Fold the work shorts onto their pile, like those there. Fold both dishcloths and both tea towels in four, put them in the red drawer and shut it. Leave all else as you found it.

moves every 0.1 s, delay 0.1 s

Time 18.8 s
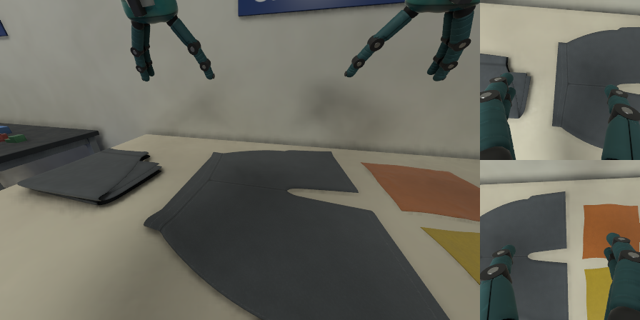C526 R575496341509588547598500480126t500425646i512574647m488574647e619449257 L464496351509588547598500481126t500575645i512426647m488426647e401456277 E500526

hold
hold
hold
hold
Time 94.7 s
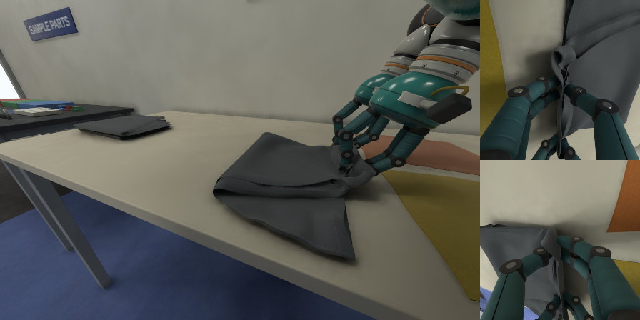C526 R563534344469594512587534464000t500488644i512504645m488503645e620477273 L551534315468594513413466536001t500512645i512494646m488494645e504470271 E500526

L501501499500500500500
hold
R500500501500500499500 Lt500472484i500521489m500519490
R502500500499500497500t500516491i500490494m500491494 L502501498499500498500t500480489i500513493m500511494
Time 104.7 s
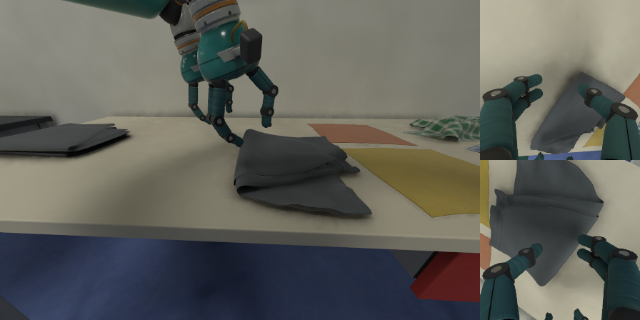C526 R504519323531594516416535459050t500466645i512533647m488533647e559455305 L483519366532594515584465541050t500534645i512467647m488467647e417465299 E500526

B500539456
B499539456
B499538457
B499537458
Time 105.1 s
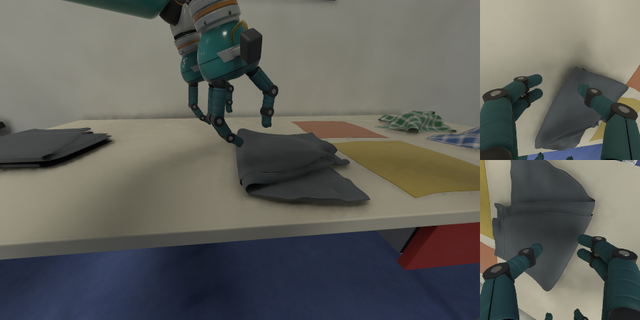C526 R504519323532594516416535459050t500466645i512533647m488533647e559455305 L483519366532594515584465541050t500534645i512467647m488467647e417465299 E500526

B499536459
B500535460
B500533462
B499532463
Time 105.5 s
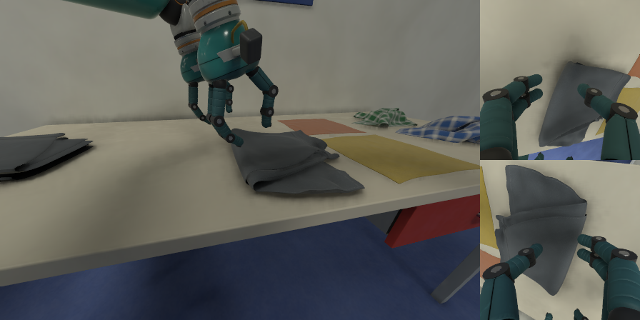C526 R504519323532594516416535459050t500466645i512533647m488533647e559455303 L483519366532594515584465541050t500534645i512467647m488467647e416465300 E500526

B499530466
B499528469
B499526471
B499524473
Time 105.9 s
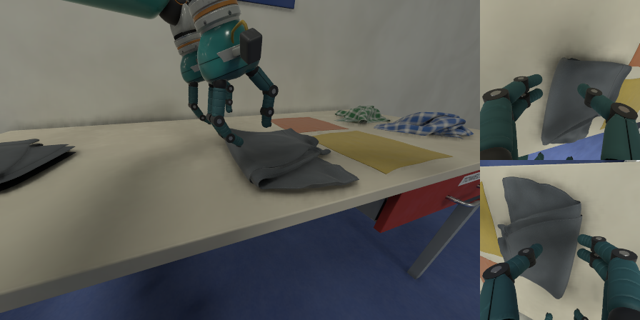C526 R504519323532594516416535459050t500466645i512533647m488533647e559455304 L483519366532594515584465541050t500534645i512467647m488467647e417465299 E500526

B500521476
B500518480
B499515483
B499512486
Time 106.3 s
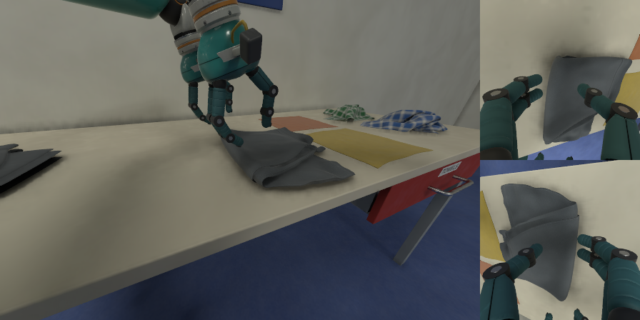C526 R504519323532594516416535459050t500466645i512533647m488533647e559455303 L483519366532594515584465541050t500534645i512467647m488467647e416465300 E500526

B499509489
B500506493
B500503497
hold
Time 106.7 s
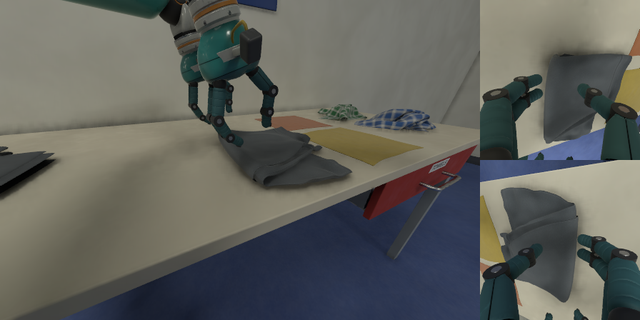C526 R504519323532594516416535459050t500466645i512533647m488533647e559455303 L483519366532594515584465541050t500534645i512467647m488467647e416465300 E500526

hold
hold
R501505501499500501500 L501505501500500501500
R502510501499500502500 L503510501499500502500
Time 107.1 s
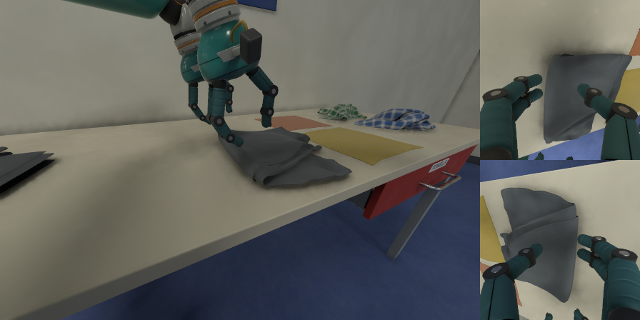C526 R504520323531594516416535459050t500466645i512533647m488533647e559455303 L483520366531594516584465541050t500534645i512467647m488467647e416465300 E500526

R503515501499501504500 L504515502498501504500
R504519502498501505500 L504518503498501505500
R503522502497501505500 L504521502498501505500
R502521501498501504500 L503521501498501505500
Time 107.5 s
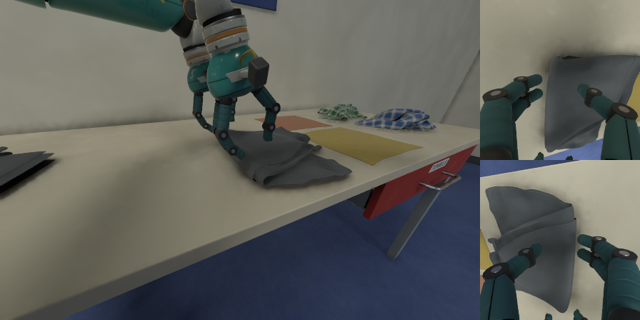C526 R505527324526596513413529459050t500466645i512533647m488533647e562459304 L485527367526596512586471541050t500534645i512467647m488467647e421467301 E500526

R501521500499501503500 L501521500
R501521500 L500520500
R500516500 L500516500500500500500
R499510500 L500511501
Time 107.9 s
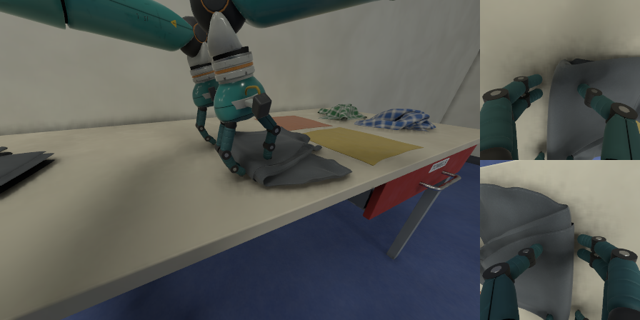C526 R506536324523597511412525459050t500466645i512533647m488533647e565465304 L486536367523597511588475541050t500534645i512467647m488467647e426471302 E500526

R500505500
hold
hold
hold
R501500501500500499500t500504500i500496500m500496500 L501501500500500499500t500496500i500504500m500504500
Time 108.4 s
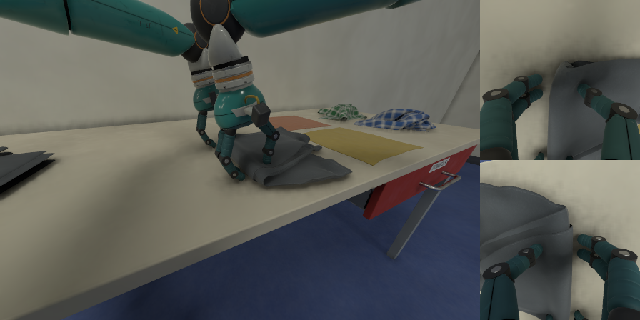C526 R506538324522597511412525459050t500466645i512533647m488533647e564467304 L485538367523597511588475541050t500534645i512467647m488467647e426473302 E500526

R502500501501500497500t500505500i500495500m500495500 L502501500501500498500t500495500i500505500m500505500
R502500501502500497500t500505500i500495500m500495500 L502501501502500497500t500495500i500505500m500505500
R501500501502500497500t500505500i500495500m500495500 L502501501502500496500t500495500i500505500m500505500
R501501501501500497500t500505500i500495500m500495500 L502501501501500496500t500495500i500505500m500505500
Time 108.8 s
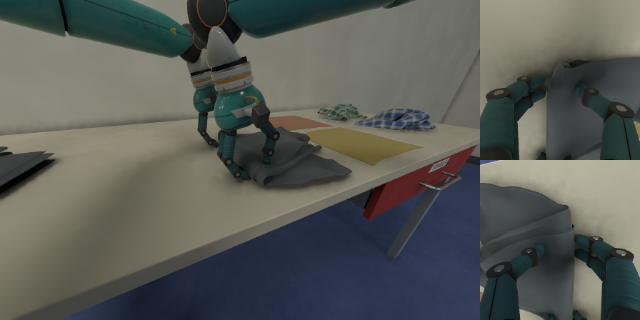C526 R507538324526596513413529460039t500472646i512528647m488528647e563466304 L486538367527596513587470540039t500529646i512472647m488473646e424473302 E500526

R501501501501500496500t500505500i500495500m500495500 L501501501501500497500t500495500i500505500m500505500
R502500501501500496500t500505500i500495500m500495500 L501501501502500497500t500495500i500505500m500505500
R502500501502500497500t500505500i500495500m500495500 L502501501502500497500t500495500i500505500m500505500
R502501501502500497500t500505500i500495500m500495500 L502501501501500497500t500495500i500505500m500504500
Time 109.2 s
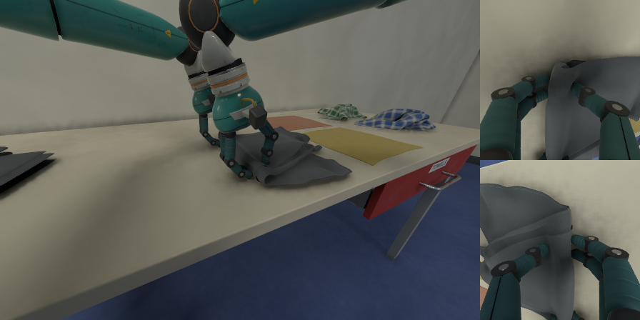C526 R507538324531594515415535461027t500478646i512522647m488522647e561466304 L487538367531594515585466540028t500524646i512479647m488478646e422475301 E500526

R502502501501500497500t500505500i500495500m500495500 L502501501501500497500t500495500i500505500m500504500
R502502501501500497500t500505500i500495500m500495500 L501501501502500496500t500494500i500505500m500504500
R502501501502500497500t500506500i500495500m500495500 L501501501502500496500t500494500i500505500m500504500
R502501501502500497500t500506500i500494500m500494500 L502502501501500497500t500494500i500505500m500505500
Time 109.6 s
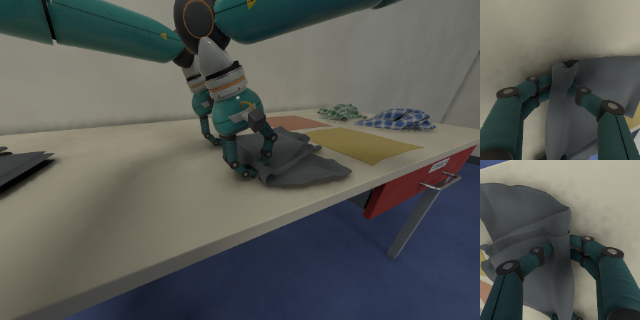C526 R508539325535592516416539461019t500482646i512518647m488518647e559466304 L488538368535592517583461539019t500519646i512483647m488482646e421476300 E500526

R502502501501500497500t500506500i500494500m500494500 L502502501501500497500t500493499i500506500m500505500
R502502501501500497500t500507499i500494499m500494499 L502502501t500493499i500506500m500505500
Rt500508499i500493499m500493499 L501501501501500498500t500493499i500506499m500505500
R501501500500500499500t500503499 Lt500498499i500507499m500505500
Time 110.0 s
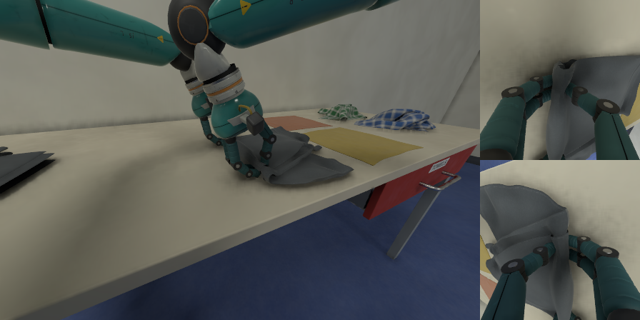C526 R509539325539590518418543462010t500486647i512513647m488514647e557466304 L489538368539590518582457538011t500514646i512487648m488486647e419477300 E500526

Ri500493500m500497500 Li500507499m500506500
Ri500493499m500499499 Li500507499m500506499
Ri500492499 Li500508499m500507499
Ri500491498 Lt500497499i500508499m500507499
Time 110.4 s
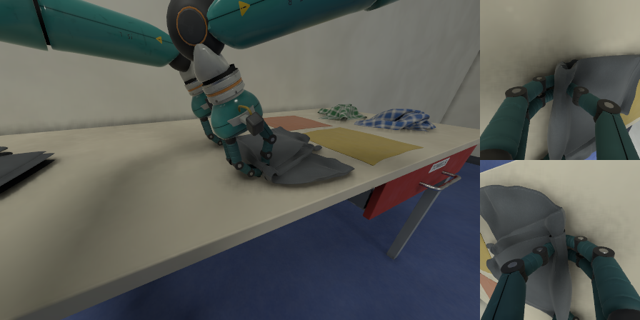C526 R509539325539590518418543462010t500485647i512510648m488513647e557466304 L489538368540590518581456538009t500516647i512490648m488489647e419477300 E500526

Rt500510496i500493497m500494498 Li500508499m500507499
Rt500520490i500485492m500485494 Lt500497499i500508498m500508499
Rt500529484i500479488m500478490 Li500505498m500508499
Rt500530483i500477488m500478490 Lt500490496i500509495m500508496
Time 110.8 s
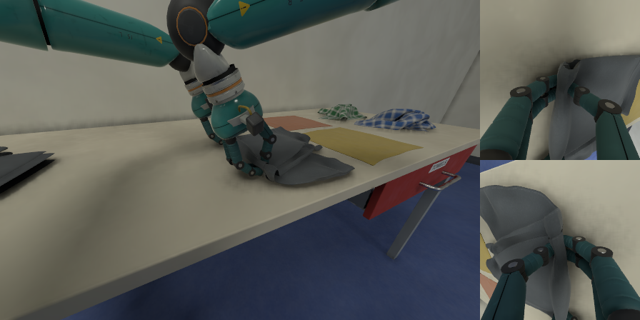C526 R509539325539590518418543462004t500488646i512507647m488510646e557466304 L489538368540590518581456538008t500518647i512494649m488494648e419477300 E500526

Ri500478488 Lt500478491i500517492m500515492
Lt500469484i500524487m500521487
Lt500468482i500525486m500522487
R501496501 L500496501500500501500
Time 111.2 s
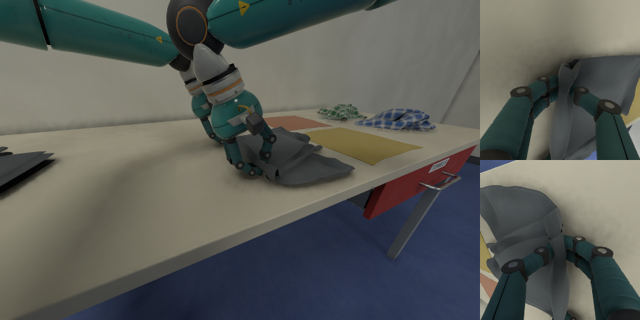C526 R509539325539590518418543462004t500488645i512507647m488510646e557466304 L489538368540590519581456538004t500517646i512495647m488496646e419477300 E500526

R502489501 L501490501t500469483
R502480501499500502500 L502481501499500502500
R503472500 L503472502
R504467501499500502500 L504466502499500502500
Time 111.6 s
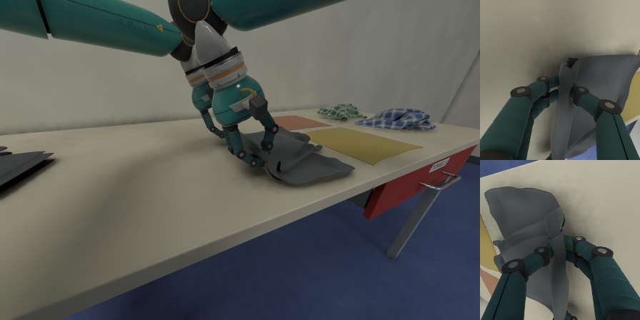C526 R510530325538591518417542462003t500488645i512507647m488509646e560461304 L490530369538591518582458538004t500516646i512495647m488496646e420473301 E500526

R504467501499500502500 L503467502
R504467501e509477497 L504467503499500502500
R504467501499499501500e504470496 L504468502
R504468501e504471495 L504467502
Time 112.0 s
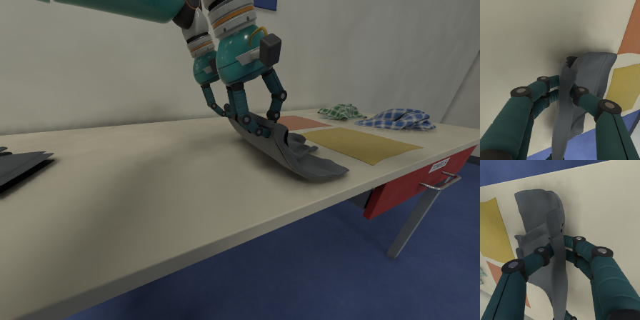C526 R511516326535592517417539461003t500488645i512507647m488509646e563450302 L491516369535592517584461539003t500516646i512495647m488496646e423464302 E500526

R505468501500500500500e505473494 L503468502
R505467502e503469492 L505467503
R505468502e502469491 L505468503
R504467501 L504467503
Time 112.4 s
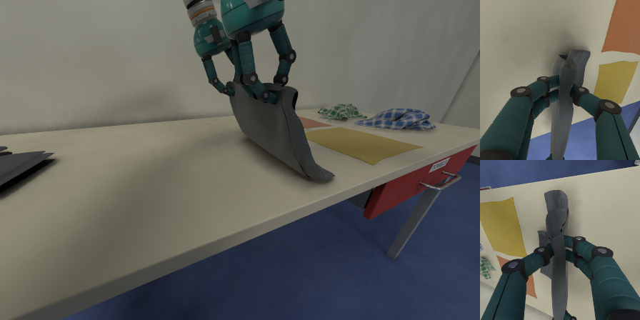C526 R513503327535592517417539461003t500488645i512507647m488509646e565441300 L493503370535592516584461539003t500516646i512496647m488496646e426459302 E500526

R505467501e502474490 L504467503
R505468502e500471488 L505468503
R505467502e500472487 L506466503
R506468502e502479489 L505468502
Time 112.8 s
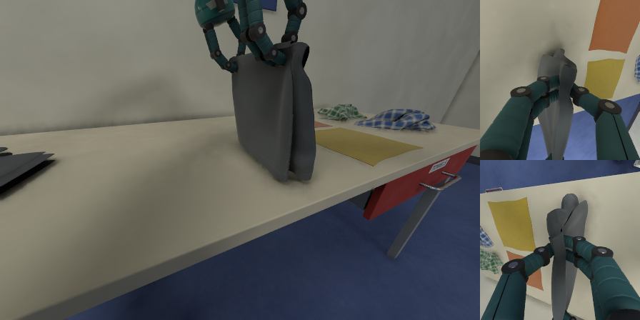C526 R515489328535592517416539461003t500488645i512507647m488509646e565428296 L495489371535592516584461539003t500516646i512496647m488496646e431451302 E500526

R506467502e502482490 L506467503
R505473502e500483490 L505473503
R504482501e499486492 L504482501
R502490501e500492495 L501490501
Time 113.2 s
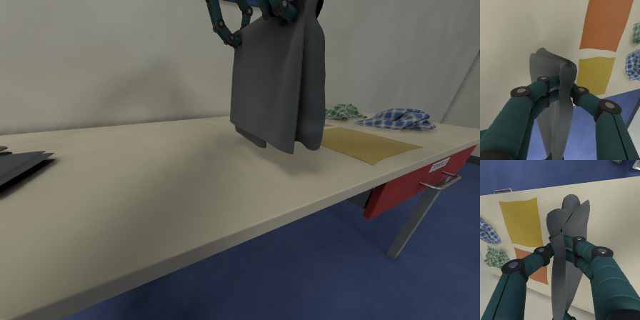C526 R518475329535592516416539461003t500488645i512507647m488509646e566419290 L498475372535592516584461539003t500516646i512496647m488496646e441443301 E500526

hold
hold
L500499500
hold
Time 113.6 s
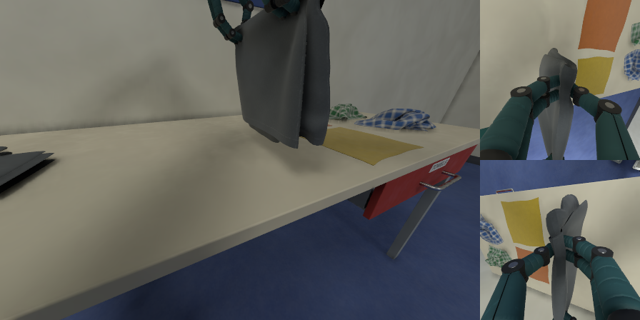C526 R518474329535592516416539461003t500488645i512507647m488509646e566418290 L498474372535592516584461539003t500516646i512496647m488496646e442442301 E500526

hold
hold
hold
hold
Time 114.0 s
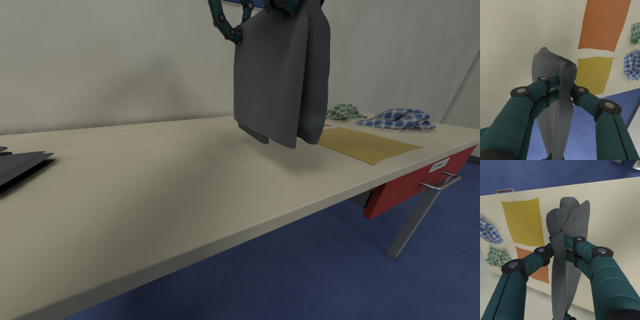C526 R518474329535592516416539461003t500488645i512507647m488509646e566418290 L498474372535592517584461539003t500516646i512496647m488496646e441442301 E500526

hold
hold
hold
hold
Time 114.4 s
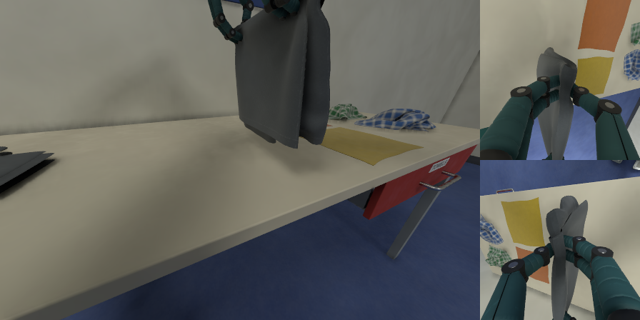C526 R518474329535592516416539461003t500488645i512507647m488509646e566418290 L498474372535592517584461539003t500516646i512496647m488496646e441442301 E500526

hold
hold
hold
hold
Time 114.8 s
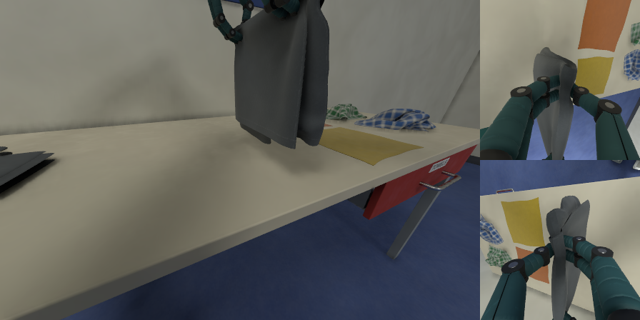C526 R518474329535592516416539461003t500488645i512507647m488509646e566418290 L498474372535592517584461539003t500516646i512496647m488496646e441442301 E500526

hold
hold
hold
hold
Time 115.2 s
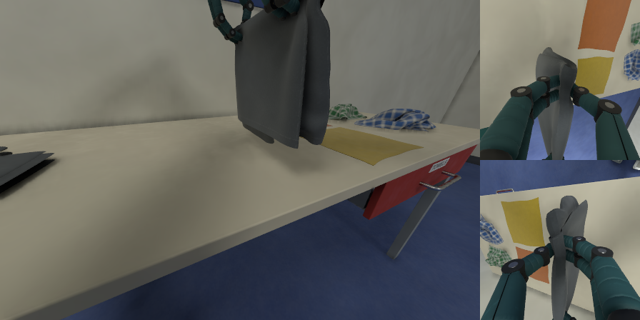C526 R518474329535592516416539461003t500488645i512507647m488509646e566418290 L498474372535592517584461539003t500516646i512496647m488496646e441442301 E500526

hold
hold
hold
hold
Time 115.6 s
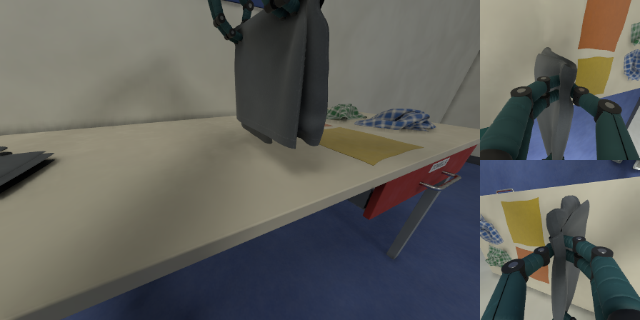C526 R518474329535592516416539461003t500488645i512507647m488509646e566418290 L498474372535592517584461539003t500516646i512496647m488496646e441442301 E500526

hold
hold
hold
hold
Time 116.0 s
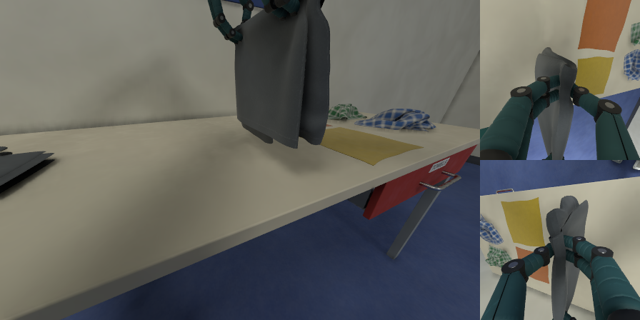C526 R518474329535592516416539461003t500488645i512507647m488509646e566418290 L498474372535592517584461539003t500516646i512496647m488496646e441442301 E500526

hold
hold
hold
hold
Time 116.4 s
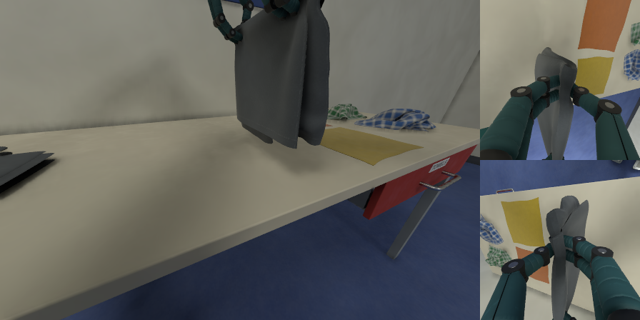C526 R518474329535592516416539461003t500488645i512507647m488509646e566418290 L498474372535592517584461539003t500516646i512496647m488496646e441442301 E500526

hold
hold
hold
hold
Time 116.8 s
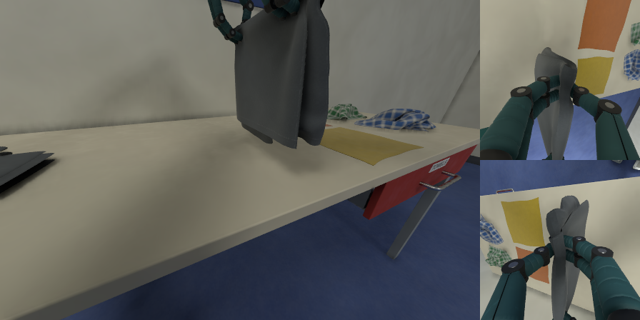C526 R518474329535592516416539461003t500488645i512507647m488509646e566418290 L498474372535592517584461539003t500516646i512496647m488496646e441442301 E500526

hold
hold
hold
hold
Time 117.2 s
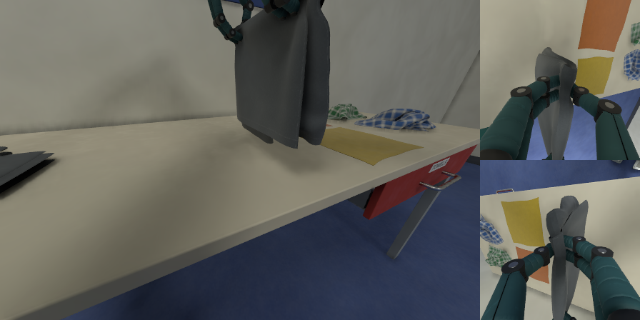C526 R518474329535592516416539461003t500488645i512507647m488509646e566418290 L498474372535592517584461539003t500516646i512496647m488496646e441442301 E500526

hold
hold
R501498504500497499500 L496499502500496499500
R503497509501493498500 L492497505501493498500
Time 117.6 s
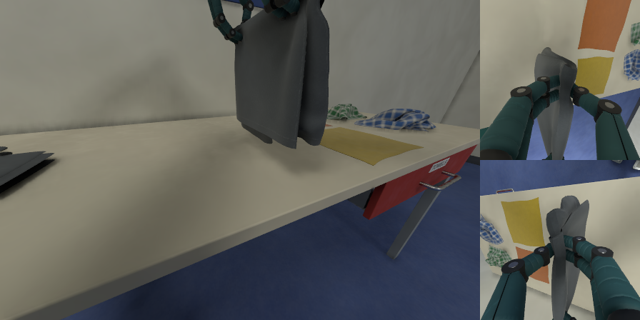C526 R518474330535592517417539460003t500488645i512507647m488509646e566418290 L497474373535592517582461541003t500516646i512496647m488496646e440442301 E500526

R504496515502489497500 L488496507502489497500
R505495519502486497500 L486495508502486497500
R505494522502485497500 L485494508502485497500
R506494523503485497500 L486494508503485497500
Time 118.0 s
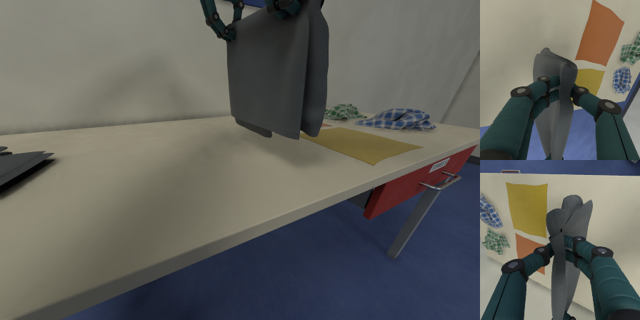C526 R520473337535590525426543448003t500488645i512507647m488509646e566418290 L492472376535590525573457553003t500516646i512496647m488496646e435442300 E500526

R506495523504485497500 L486495507503485497500
R505496524504485497500 L486496506503485497500
R504498525503485497500 L487498506503486497500
R504499525503485497500 L487500506503486497500
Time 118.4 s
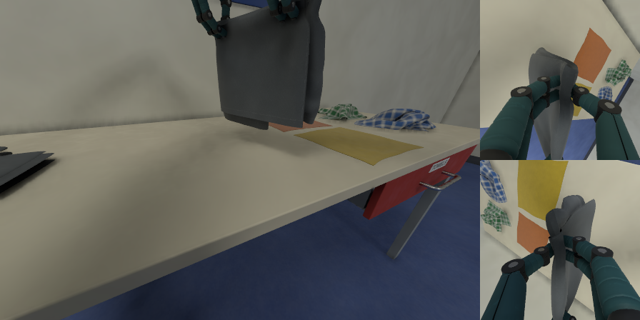C526 R522471349532587537444549433003t500488645i512507647m488509646e569420291 L485470380531587538556450567003t500516646i512496647m488496646e425441299 E500526

R503499525504485498500 L488500505503485497500
R503499525504485498500 L489499504503485498500
R503499526504485498500 L490499504503485498500
R502499527505485498500 L490499504504485498500
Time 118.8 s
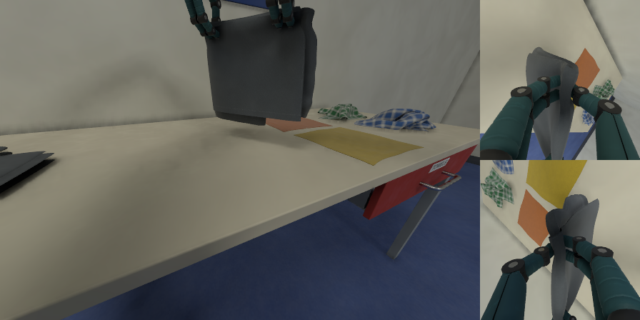C526 R523471361525584548462554425003t500488645i512507647m488509646e571423292 L480470382524584549537446575003t500516646i512496647m488496646e420441298 E500526

R500499527505485499500 L491500504504485499500
R500500527504484499500e505505502 L492500504504485499500
R500500527504484499500 L493499503504485499500
R499499527505485499500 L493499502504485499500
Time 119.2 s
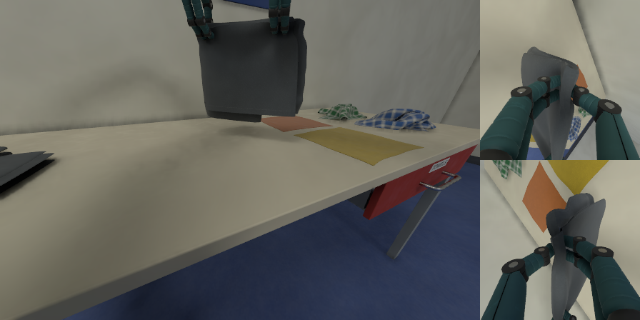C526 R523471373514581557482559421003t500488645i512508647m488509646e573426293 L476471384514580558519440578003t500516646i512496647m488496646e418440297 E500526

R498500527505485500500 L494500503504485499500
R497500526505486500500 L495500503504485500500
R498500521504489500500 L497500502503488500500
R499499513502493500500 L498499501502493500500
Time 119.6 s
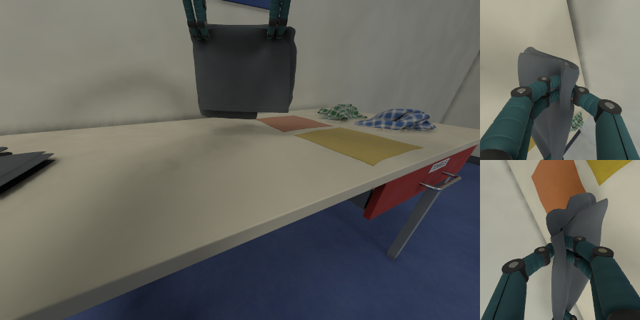C526 R522471384502577564498564423003t500488645i512508647m488509646e574430295 L474471385501577564502436577003t500516646i512496647m488496646e420439297 E500526

R499499506501496500500 L498499500501497500500
hold
hold
L500500500
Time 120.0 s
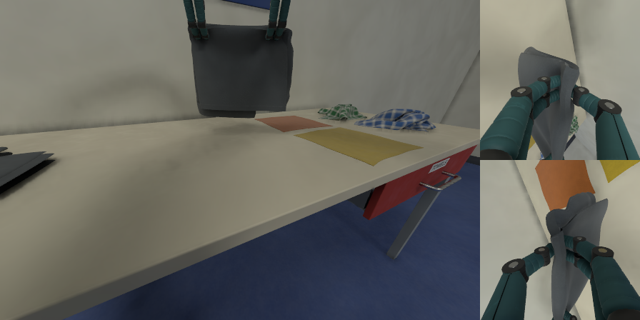C526 R521471386499577564501564423003t500488645i512508647m488509646e574431295 L473471385500576565500435576003t500516646i512496647m488496646e420439297 E500526

hold
B500501500
B500503502
B499507505
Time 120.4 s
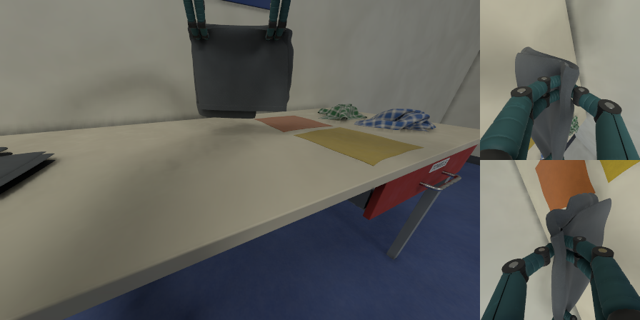C526 R521471386499577564500564423003t500489645i512508647m488509646e574431295 L473471385500576565500435576003t500516646i512496647m488496646e420439297 E500526

B498511508
B497515510
B497518512
B496521514
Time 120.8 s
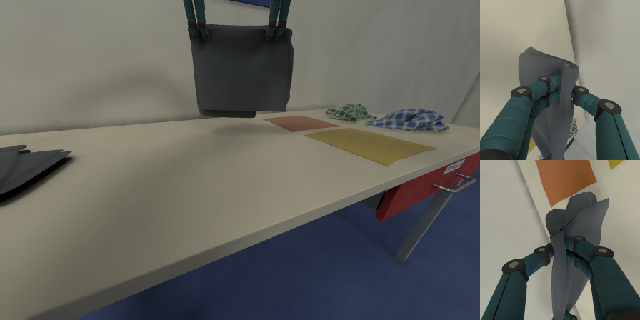C526 R521471386499577564500564423003t500488646i512508647m488509646e575431295 L473471385500576565500435576003t500516646i512496647m488496646e421439297 E500526

B496524517
B495526519
B495529521
B494531522
